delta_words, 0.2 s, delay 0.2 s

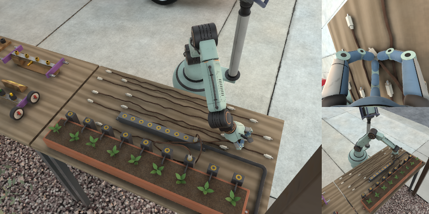R 346 1045 668, 56 82 14, -79 58 -19, 10, tips 0 -12 133, 12 7 133, -11 6 134. Base. Camera 1908, -3 77 64, 100 3 0

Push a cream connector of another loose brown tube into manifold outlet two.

R right 3 near 1 close 10t500502499i495497497m505497497
